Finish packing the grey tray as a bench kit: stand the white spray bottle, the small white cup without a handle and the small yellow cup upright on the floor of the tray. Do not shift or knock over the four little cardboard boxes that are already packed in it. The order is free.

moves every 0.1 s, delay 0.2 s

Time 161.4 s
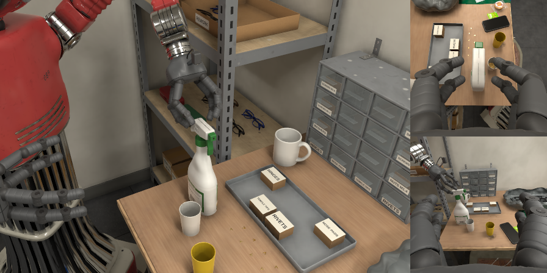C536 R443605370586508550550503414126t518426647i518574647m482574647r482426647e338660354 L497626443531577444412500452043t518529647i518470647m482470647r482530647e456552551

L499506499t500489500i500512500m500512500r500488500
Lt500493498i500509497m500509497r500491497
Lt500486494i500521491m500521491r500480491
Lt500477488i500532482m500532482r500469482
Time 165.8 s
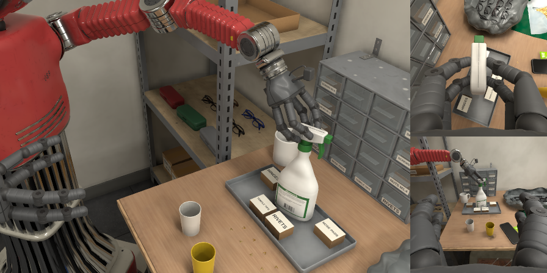C536 R443604370586508550550503414126t518426647i518574647m482574647r482426647e339660354 L558630436548577458434500425017t518516646i518483646m482483646r482517646e470584517

hold
hold
R504504503499502502500t500502500i500499500m500499500r500501500 L499500500t500482491i500527487m500526487r500474488
R511511505498504505500t500505500i500495500m500495500r500505500 Lt500494498i500510497m500510497r500491497
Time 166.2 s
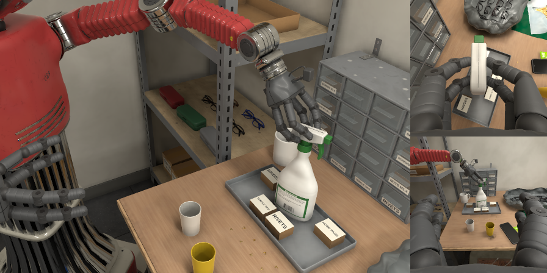C536 R443604370586508550550503414126t518426647i518574647m482574647r482426647e339660354 L558630436548577458434500425017t518516646i518483646m482483646r482517646e470583517

R520519508498505508500t500508500i500492500m500492500r500508500 Lt500501500i500500501m500500501r500500501
R527526510497507511500t500510500i500490500m500490500r500510500 Li500499500m500499500r500501500
R531530512496509513500t500510500i500490500m500490500r500510500
R532531513496509513500t500508500i500489500m500489500r500511500 L499500501t500500499i500499499m500499499r500500499
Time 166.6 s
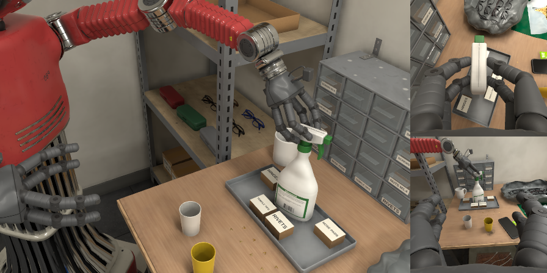C536 R450611372588517545545505411118t518433647i518567647m482567647r482433647e338657352 L558630435549577458434501425021t518518646i518482647m482482647r482519647e470583517

R529528512496508512500t500506500i500489500m500489500r500511500 Lt500502500i500498500m500498500r500502500
R524523510497507510500t500505500i500489500m500489500r500511500 Lt500507500i500493500m500493500r500507500
R522521509497507509500t500505500i500496500m500496500r500504500e517472487 Lt500512500i500490500m500490500r500511500
R521521508497506509500t500507500i500496500m500496500r500504500e527493494 L498494501t500512500i500488500m500488500r500512500
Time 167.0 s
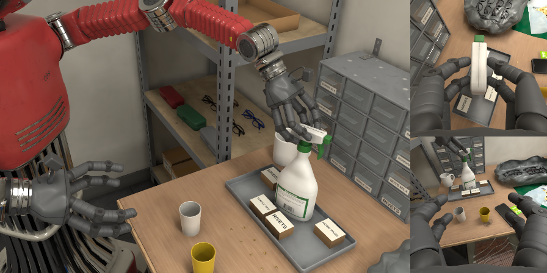C536 R463625377588536532532506406094t518444647i518554647m482554647r482446647e339643344 L558630436549577458434501425024t518520646i518480646m482480646r482520646e470583517

R521520508498506508500t500503500i500499500m500499500r500501500e537517503 L497490502t500511500i500488500m500488500r500512500
R522520509498506508500t500504500i500486499m500486499r500514499e544529510 L496488503t500510500i500488500m500488500r500511500
R525523510497507510500t500498500i500499500m500499500r500501500e548530514 L494481504t500511500i500488500m500488500r500512500
R530530512496508512500t500502500i500500499m500500499r500500499e554527517 L490469507t500509500i500490500m500490500r500510500
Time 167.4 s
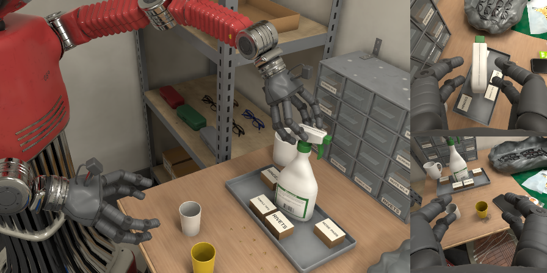C536 R473636380585548523522506403083t518450647i518549647m482549647r482451647e350639341 L558628436549577458434501425052t518534646i518466646m482467646r482534646e470582518

R532535513495509513500t500503500i500504500m500504500r500496500 L486460508
R529536512496508512500i500502500m500502500r500498500 L483455507
R524535510497507511500 L482455506
R517531506497506508500 L482461504
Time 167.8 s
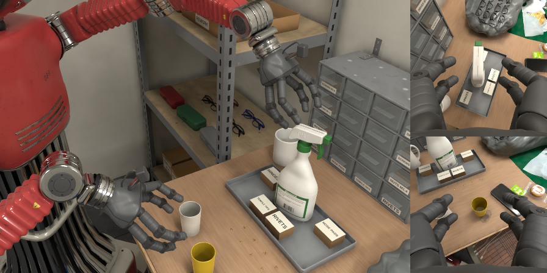C536 R486650384577564510510503401078t518452647i518546646m482546646r482454646e372651348 L553615439549577458434501425073t518545646i518455647m482456646r482545646e468574522

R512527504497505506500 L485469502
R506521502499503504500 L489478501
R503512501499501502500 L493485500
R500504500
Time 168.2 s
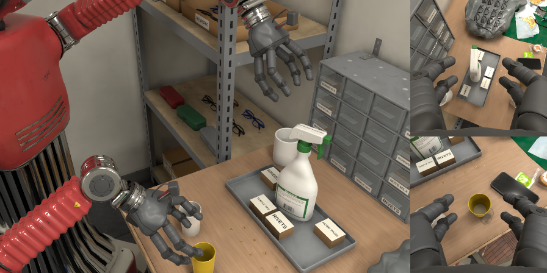C536 R493664387569572501501500400078t518453647i518547647m482547647r482453647e384656355 L547600440549577458434501425074t518545646i518455647m482455646r482545646e464565526

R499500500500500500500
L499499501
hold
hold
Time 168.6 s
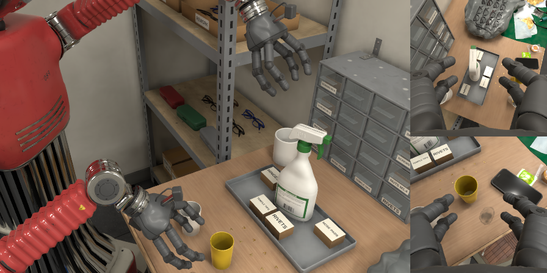C536 R493667387568573501501500400078t518453647i518547647m482547647r482453647e385657357 L546598440549577458434501425074t518545646i518455647m482455646r482545646e463563526

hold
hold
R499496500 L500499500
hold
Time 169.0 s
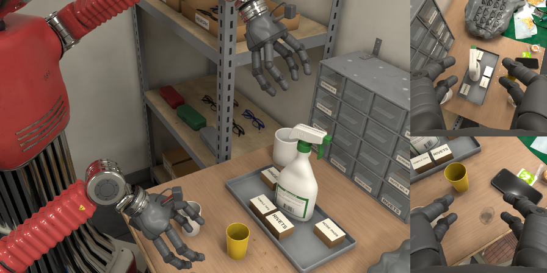C536 R493667387568573501501500400078t518453647i518547647m482547647r482453647e385657357 L546598440549577458434501425074t518545646i518455647m482455646r482545646e463563526

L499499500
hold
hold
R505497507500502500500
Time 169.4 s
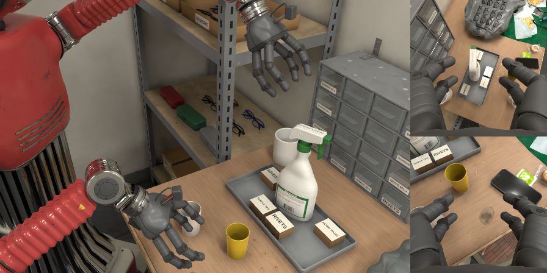C536 R493666387568573501501500400078t518453647i518547647m482547647r482453647e385657356 L546598440548577458434501425074t518545646i518455647m482455646r482545646e463563526

R513496514500503500500
R523496521500505500500
R530496526500507500500
R531496526500507500500e537499526
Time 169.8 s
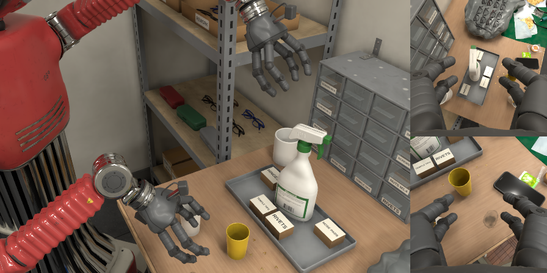C536 R497666390568573498498500400078t518453647i518547647m482547647r482453647e389658359 L546598440549577458434501425074t518545646i518455647m482455646r482545646e463563526

R528498523499506499500e531497523
R520501515499505499500
R513504508500503500500
R506503503
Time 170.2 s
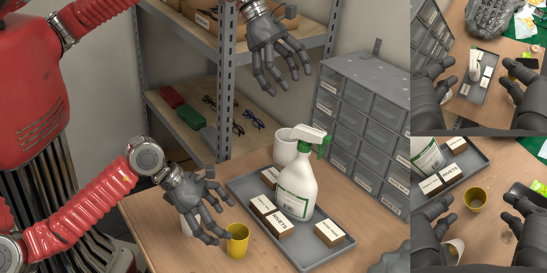C536 R510666401568573492488500401078t518453647i518547647m482547647r482453647e404658370 L546598440549577458434501425074t518545646i518455647m482455646r482545646e463563526

hold
R499498500
hold
R500499500t500501500i500498500m500498500r500502500
